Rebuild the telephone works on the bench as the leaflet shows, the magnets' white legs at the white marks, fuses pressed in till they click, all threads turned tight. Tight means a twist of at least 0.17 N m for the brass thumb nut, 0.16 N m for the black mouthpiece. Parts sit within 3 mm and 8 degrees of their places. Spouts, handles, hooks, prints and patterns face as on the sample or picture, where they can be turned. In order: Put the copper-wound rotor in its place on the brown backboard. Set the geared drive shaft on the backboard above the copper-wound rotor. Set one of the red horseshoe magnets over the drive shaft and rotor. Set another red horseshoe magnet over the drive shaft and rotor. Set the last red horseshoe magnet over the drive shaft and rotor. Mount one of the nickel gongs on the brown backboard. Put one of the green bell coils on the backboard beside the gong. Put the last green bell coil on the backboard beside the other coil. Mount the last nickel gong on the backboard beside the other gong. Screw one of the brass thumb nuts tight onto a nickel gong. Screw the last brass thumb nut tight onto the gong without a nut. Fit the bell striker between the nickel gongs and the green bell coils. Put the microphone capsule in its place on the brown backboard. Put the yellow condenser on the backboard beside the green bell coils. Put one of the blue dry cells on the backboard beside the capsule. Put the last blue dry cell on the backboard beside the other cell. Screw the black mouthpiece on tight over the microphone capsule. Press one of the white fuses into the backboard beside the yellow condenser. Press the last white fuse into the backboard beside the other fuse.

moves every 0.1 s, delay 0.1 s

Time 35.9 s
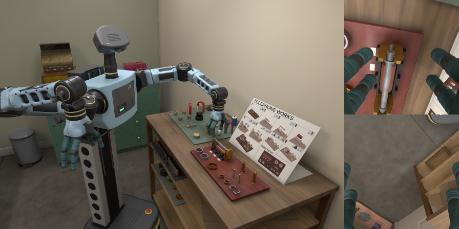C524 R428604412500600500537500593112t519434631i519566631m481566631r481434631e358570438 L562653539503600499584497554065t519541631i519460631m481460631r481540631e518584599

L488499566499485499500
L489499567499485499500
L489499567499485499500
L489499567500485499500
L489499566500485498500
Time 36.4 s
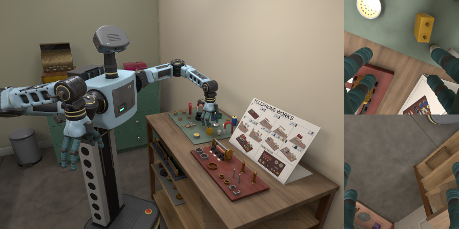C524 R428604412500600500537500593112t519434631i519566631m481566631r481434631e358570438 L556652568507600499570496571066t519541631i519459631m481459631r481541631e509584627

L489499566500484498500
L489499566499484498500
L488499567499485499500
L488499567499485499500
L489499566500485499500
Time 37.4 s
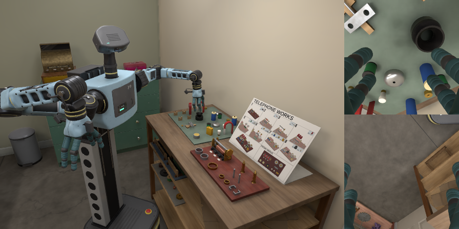C524 R428604413500600500537500593112t519434631i519566631m481566631r481434631e358570438 L545651625513599499531497595066t519541631i519459631m481459631r481541631e470598656

L489499566499485498500e468513505
L489499566498485499500e472512503
L490501563499486499500e476508502
L490503556499487498500e481507501
L492508542500490499500e487505500
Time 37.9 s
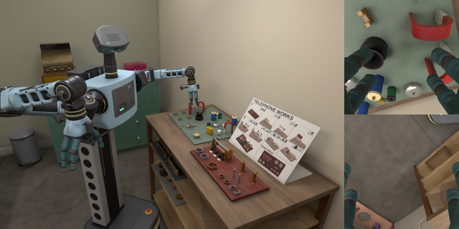C524 R427604413500600500537500593112t519434631i519566631m481566631r481434631e358570438 L540651653516599499509499600066t519541631i519459631m481459631r481541631e456604658

L495511528500493499500
L498509514
hold
hold
hold
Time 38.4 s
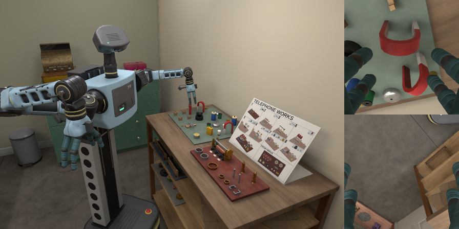C524 R428604413500600500537500593112t519434631i519566631m481566631r481434631e358569438 L538654662517599500501500600066t519541631i519459631m481459631r481541631e453606658

hold
hold
L500500498
hold
hold
L499499499
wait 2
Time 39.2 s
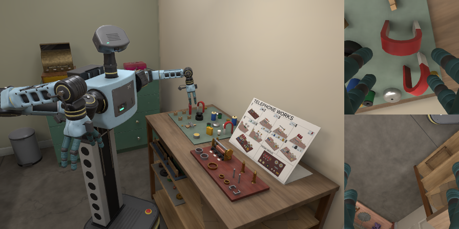C524 R428604413500600500537500593112t519434631i519566631m481566631r481434631e358569438 L538654662517599500501499600066t519541631i519459631m481459631r481541631e453606658

hold
L500502500
L500504500
L500510500
L500514500
L499517500
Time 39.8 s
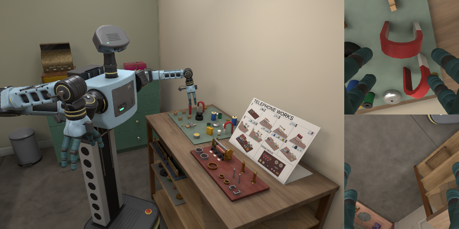C524 R428604413500600500537500593112t519434631i519566631m481566631r481434631e358569438 L538656662517599500501499600066t519541631i519459631m481459631r481541631e452606658

L499516500
L499511500
hold
hold
Lt500495500i500505500m500505500r500495500
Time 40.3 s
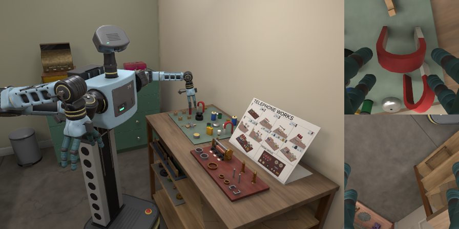C524 R428604413500600500537500593112t519434631i519566631m481566631r481434631e358569438 L538662662517599500501499600066t519541631i519459631m481459631r481541631e452606658

hold
Lt500495500
Lt500495500i500505500m500505500r500495500
Lt500495500i500505500m500505500r500495500
Lt500495500i500505500m500505500r500495500
Lt500498500i500500499m500505500r500495500
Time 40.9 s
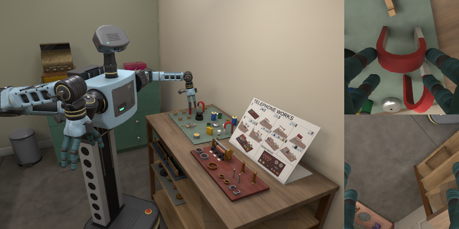C524 R428604413500600500537500593112t519434631i519566631m481566631r481434631e358569438 L538662662517599500501499600053t519534631i519465631m481466631r481534631e452606658

Lt500501500m500505500r500495500
Lt500501500m500505500r500495500
Lm500505500r500495500
Lm500505500r500494500
Li500500501m500506500r500494500
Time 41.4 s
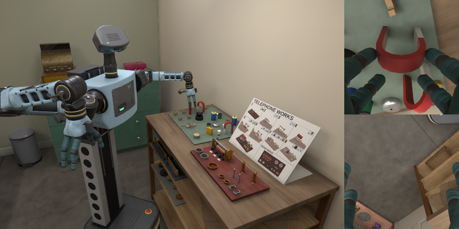C524 R428604413500600500537500593112t519434631i519566631m481566631r481434631e358569438 L538662662517599500501499600054t519534631i519464631m481472631r481528631e452606658

Lm500506500r500494500
Lm500506500r500494500
Lm500506500r500494500
Lm500506500r500494500
Lm500506500r500494500
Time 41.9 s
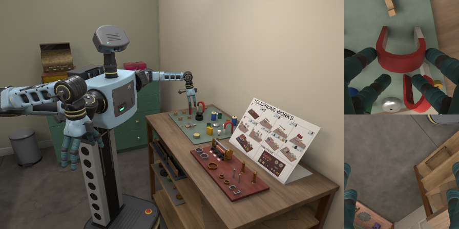C524 R428604413500600500537500593112t519434631i519566631m481566631r481434631e358569438 L538662662517599500501499600054t519534631i519464631m481480631r481520631e452606658

Lm500506500r500494500
Lm500506500r500494500
Lm500506500r500494500
Lm500506500r500494500
Lm500506500r500494500
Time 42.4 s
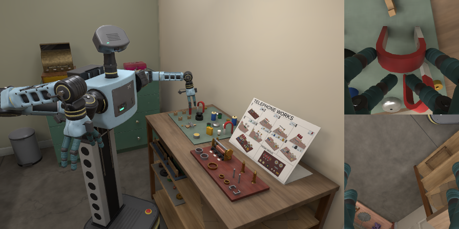C524 R428604413500600500537500593112t519434631i519566631m481566631r481434631e358569438 L538662662517599500501499600054t519534631i519464631m481488631r481511631e452606658

Lm500506500r500494500
Lt500496499i500507499m500505497r500494497
Lt500488498i500518497m500514492r500486492
Lt500498500i500500499m500503499r500498499
Lt500494500i500509499m500511496r500490496
Lt500488498i500520496m500519491r500481491
Lt500482495i500529492m500526484r500474484
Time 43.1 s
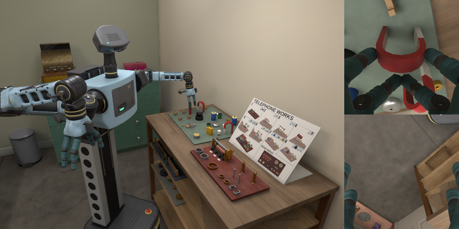C524 R428604413500600500537500593112t519434631i519566631m481566631r481434631e358569438 L538662662517599500501499600050t519532631i519466631m481494631r481506631e452606658

hold
Lt500482496i500529492m500526484r500474484
Lt500483496
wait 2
L500491498
L501482495e501501500
L504472483e505499500
L508467468e512496500
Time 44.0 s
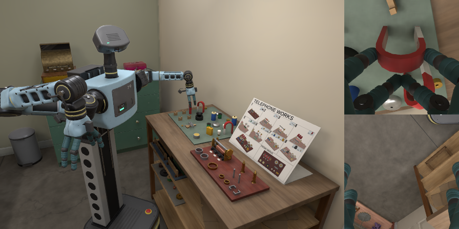C524 R428604413500600500537500593112t519434631i519566631m481566631r481434631e358569438 L538659661517598500501500600048t519531630i519467631m481495631r481505631e452605658

L512466454e520494499
L514469447
L514473446
L513478449
L510489461
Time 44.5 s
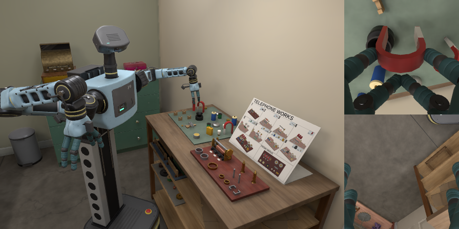C524 R428604413500600500537500593112t519434631i519566631m481566631r481434631e358570438 L544646643517598501501499600048t519531630i519467631m481495631r481505631e460603658

L506498473
L503503487
hold
hold
L499499500
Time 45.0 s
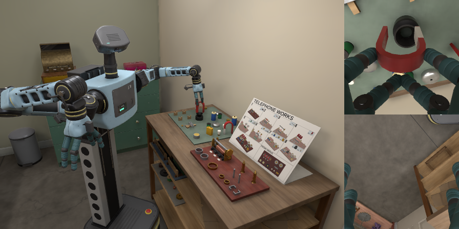C524 R428604413500600500537500593112t519434631i519566631m481566631r481434631e358570438 L548644632517599501501499600048t519531630i519467631m481495631r481505631e467599657

hold
B500500499
B498503491
B494509476
B490515458
B487520444
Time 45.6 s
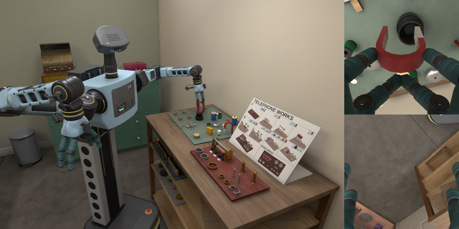C524 R424605413499600500540500592112t519434631i519566631m481566631r481434631e355570441 L550644629517599500504499600048t519531630i519467631m481495631r481505631e470600657

B485523436
B485525432
B485524433
B487522439
B489517451
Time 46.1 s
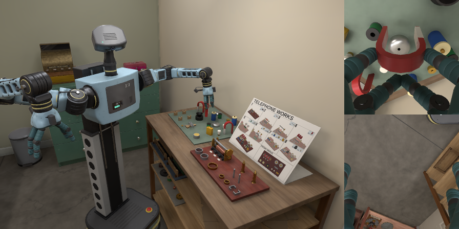C524 R392604429500600500560500580112t519434631i519566631m481566631r481434631e332570471 L564644610517598496527500596048t519531630i519467631m481495631r481505631e493599655

B492512466
B496506484
hold
hold
hold
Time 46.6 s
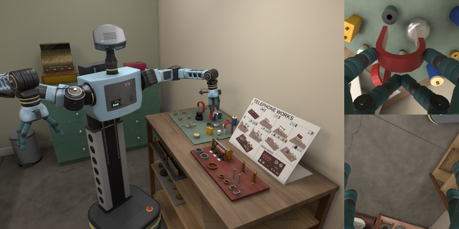C524 R379604438500600500568500573112t519434631i519566631m481566631r481434631e323570486 L569644600516598494537500593048t519531630i519467631m481495631r481505631e503599652

hold
hold
L499493498501504500500
L499489494502509500500
L498488485504519500500
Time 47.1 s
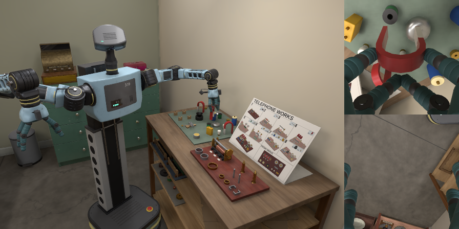C524 R379604438500600500568500573112t519434631i519566631m481566631r481434631e323570486 L569644600516599494538499593048t519531630i519467631m481495631r481505631e503599652

L498491477506529500500
L498493471508537500500
L498495468508541500500
L497496467508543501500
L497496467507543501500
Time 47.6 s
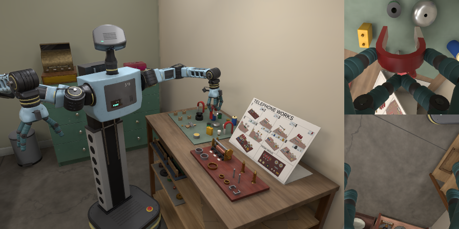C524 R379604438500600500568500573112t519434631i519566631m481566631r481434631e323570486 L569640590514599497573492567048t519531630i519467631m481495631r481505631e510595647

L496495467507543501500
L497496468507543502500
L497495468507543502500
L497496468506543502500
L497496467506543502500e515486473
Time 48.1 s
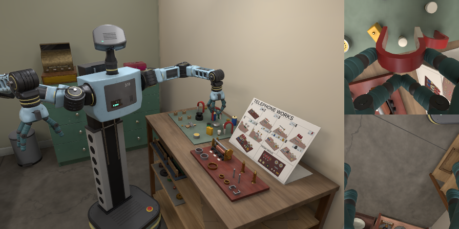C524 R379604438500600500568500573112t519434631i519566631m481566631r481434631e323570486 L569639575510600500599490507048t519531630i519467631m481495631r481505631e519590637

L496496468505543503500
L497495468505543503500
L496495468505543503500
L497495467505543503500
L497495468504543504500
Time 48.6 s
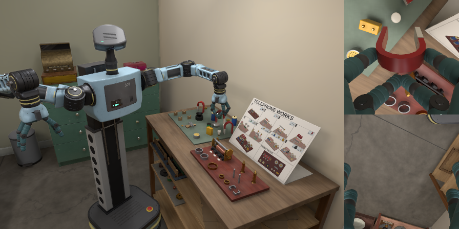C524 R379604438500600500568500573112t519434631i519566631m481566631r481434631e323570486 L568638560506600504582497443048t519531630i519467631m481495631r481505631e526584624

L497496468504543505500
L496496468504543505500e507492466
L497496468503543505500e505491466
L497496468503543505500
L497496468502543505500
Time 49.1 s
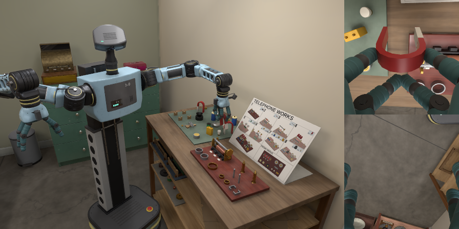C524 R379604437500600500568500573112t519434631i519566631m481566631r481434631e323570486 L567636546502600508530507405048t519531630i519467631m481495631r481505631e531581609

L497497468502543505500
L497498469502543506500
L497500469502543507500
L497502468501543507500
L497504468501543507500
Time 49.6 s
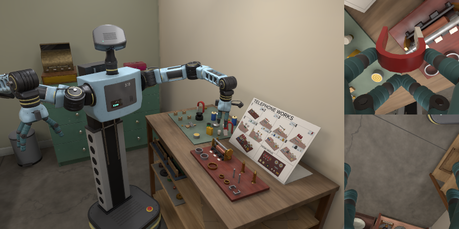C524 R379604437500600500568500573112t519434631i519566631m481566631r481434631e323570486 L567636531498599511464510407048t519531630i519467631m481495631r481505631e532580593

L497508468500543507500
L497513470500542507500
L497522473500538507500
L498529478500531506500
L499531486500520504500
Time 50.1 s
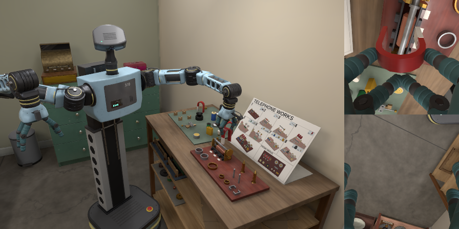C524 R379604437500600500568500573112t519434631i519566631m481566631r481434631e323570486 L566640517494599515415503447048t519531630i519467631m481495631r481505631e529584574

L500526494499510501500
L500516499
hold
hold
hold
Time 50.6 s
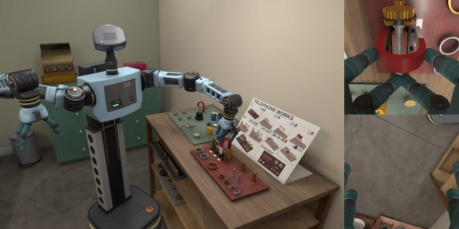C524 R379604437500600500568500573112t519434631i519566631m481566631r481434631e323570486 L566651513494599516407500464048t519531630i519467631m481495631r481505631e527590568

hold
hold
hold
L499498503
hold
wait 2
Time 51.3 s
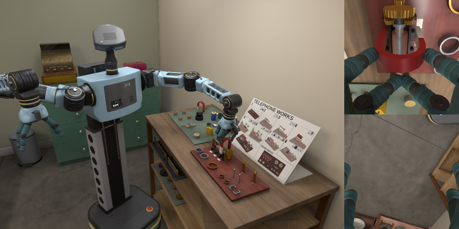C524 R379604437500600500568500573112t519434631i519566631m481566631r481434631e323570486 L566651513494599515407500463048t519531630i519467631m481495631r481505631e527590569

L501501501
L502504501
L502507501
L501509501500500500500
L500510501
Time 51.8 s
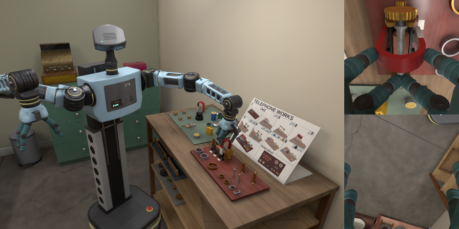C524 R379604437500600500568500573112t519434631i519566631m481566631r481434631e323570486 L567652513494599515407500463048t519531630i519467631m481495631r481505631e527590568

L499511501
L499512502
L499512502
L499512502
L500512501
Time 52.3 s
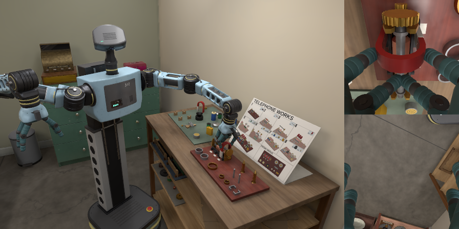C524 R379604437500600500568500573112t519434631i519566631m481566631r481434631e323570486 L567657513494599516407500463048t519531630i519467631m481495631r481505631e527593567

L500509501
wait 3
Lt500487498i500522495m500520489r500480489
Lt500496499i500508499m500507497r500493497
Lt500501500i500499500m500499500r500501500
Lt500503500i500497500m500497500r500503500
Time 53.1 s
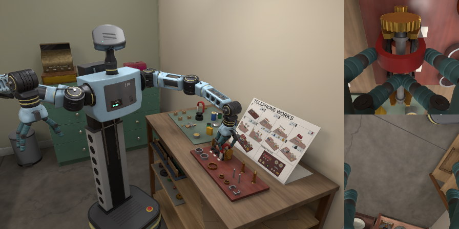C524 R379604437500600500568500573112t519434631i519566631m481566631r481434631e323570486 L567660513494599515407500463049t519531630i519466631m481494631r481506631e526594567

L499502502t500505500i500495500m500495499r500505499
Lt500516501i500485500m500474500r500526500
Lt500516501i500484500m500469500r500531500
Lt500508500i500491500
Lt500497500i500501500
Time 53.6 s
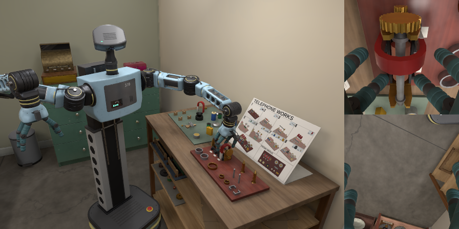C524 R379604437500600500568500573112t519434631i519566631m481566631r481434631e323570486 L567661513494599515407500463079t519547631i519452631m481471632r481529632e526595567

Lt500491500i500508500
Lt500493500i500510500
hold
hold
hold
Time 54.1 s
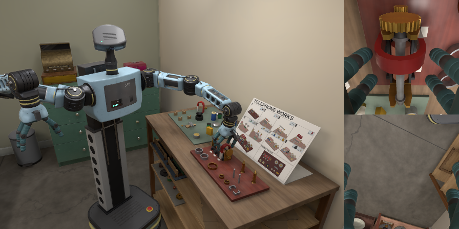C524 R379604437500600500568500573112t519434631i519566631m481566631r481434631e323570486 L567660513494599515407500463063t519539631i519460631m481461631r481539631e526594567

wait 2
L499491502
L499482503
L502471511499495499500
L506466521499490498500t500494500i500506500m500506500r500494500
L512470536499482497500t500488500i500512500m500512500r500488500e513479539
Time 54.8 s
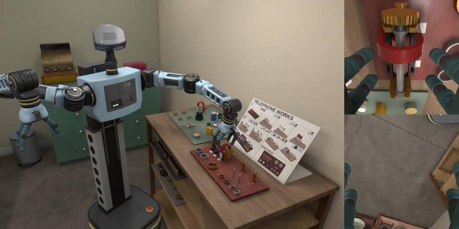C524 R379604437500600500568500573112t519434631i519566631m481566631r481434631e323570486 L567655514494599515407500462062t519539631i519461631m481461631r481539631e528592569

L517481548498475496500t500488500i500512500m500512500
L520492556498470496500t500489500i500512500m500512500r500488500
L521498559497468496500t500496499i500507499m500507499r500493499
L522501560497467496500t500496500i500504500m500504500r500496500
L522502560497467496500t500495499i500508498m500508498r500492498
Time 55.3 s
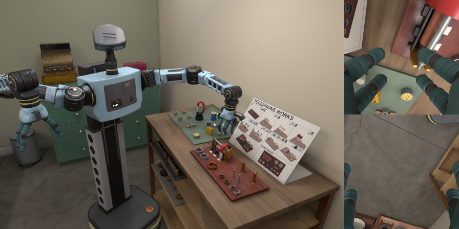C524 R379604437500600500568500573112t519434631i519566631m481566631r481434631e323570486 L573647534496599510427504431035t519525631i519475631m481475631r481525631e532586591

L521502560497467496500t500488497i500517495m500517495r500483495
L521502560497467496500t500497500i500506499m500506499r500494499
L521502560497467497500t500503501i500496501m500496501r500504501
L521502559497468498500
L519504554498471498500
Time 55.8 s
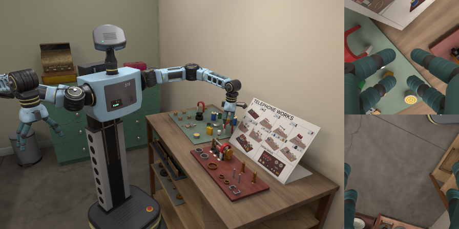C524 R379604438500600500568500573112t519434631i519566631m481566631r481434631e323570486 L582648560498600503471503404019t519519630i519484629m481484629r481516629e530587614

L516506546498475499500
L511510533499482499500
L507511520499489499500
L503508509500494499500
hold
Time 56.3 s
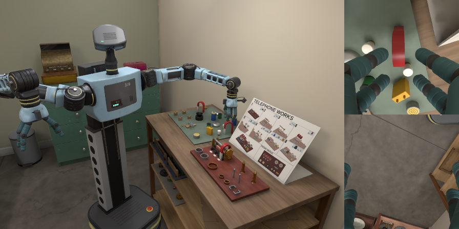C524 R379604438500600500568500573112t519434631i519566631m481566631r481434631e323570486 L589652579500600500505500400030t519523631i519477631m481477631r481523631e527590624

L499501501
hold
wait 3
L499499500
L499499499
hold
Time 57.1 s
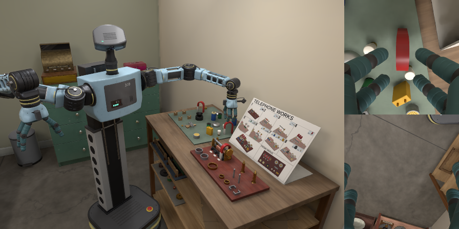C524 R379604438500600500568500573112t519434631i519566631m481566631r481434631e323570486 L589653580500600500508500400030t519523631i519477631m481477631r481523631e527590624

hold
hold
L498501501
L498504501
L498510501
L499514500
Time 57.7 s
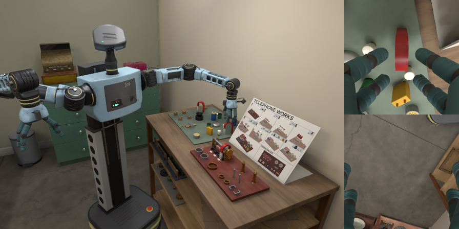C524 R379604438500600500568500573112t519434631i519566631m481566631r481434631e323570486 L589654579500600500507500400030t519523631i519477631m481477631r481523631e527590624

L499517500
L499516500
L499511501
hold
hold
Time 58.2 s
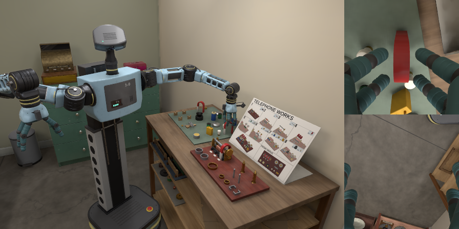C524 R379604438500600500568500573112t519434631i519566631m481566631r481434631e323570486 L589660579500600500508500400030t519523631i519477631m481477631r481523631e527592623

Lt500495500i500504500m500504500r500496500
hold
Lt500495500i500504500r500496500
Lt500495500i500504500m500504500r500496500
Lt500495500i500504500m500504500r500496500
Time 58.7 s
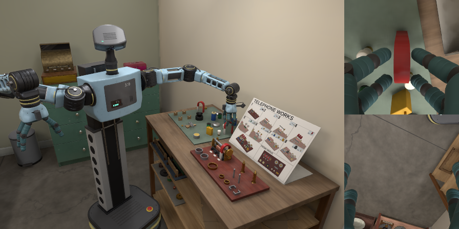C524 R379604438500600500568500573112t519434631i519566631m481566631r481434631e323570486 L589660579500600500507500400021t519518631i519481631m481481631r481519631e527592623

Lt500495500i500504500m500504500r500496500
Lt500495500i500504500m500504500r500496500
Lt500501500i500499500m500504500r500496500
Lt500494497i500510497m500509497r500491497
Lt500481490i500528485m500527486r500473486
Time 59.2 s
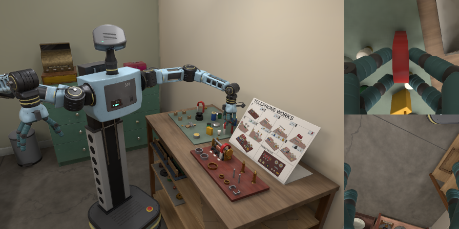C524 R379604438500600500568500573112t519434631i519566631m481566631r481434631e323570486 L589660579500600500507500400016t519515632i519483631m481484631r481516631e527592623

Lt500470482i500542471m500540471r500460471
Lt500469480i500544466m500543466r500457466
Lr500458467
hold
Lt500471482
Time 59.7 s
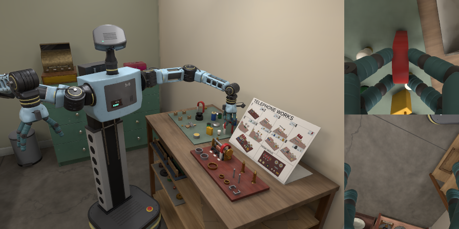C524 R379604438500600500568500573112t519434631i519566631m481566631r481434631e323570486 L589661579500600500507500400011t519512630i519485630m481486630r481513630e527592623

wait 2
L499490500
L498480499
L495467491500499500500
L491459481500498500500e501487495
L485461466500496500500e504485487
L479467454500494500500
